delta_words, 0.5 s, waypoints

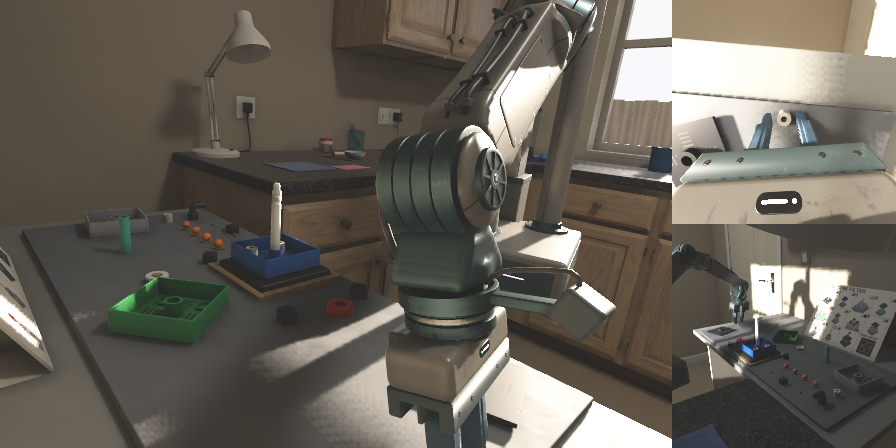R 113 262 260, 17 97 -14, -62 0 -78, 34. Camera 295, 2 26 97, 100 -7 0

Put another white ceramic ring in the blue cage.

R up 1 tipaway 0 close 20
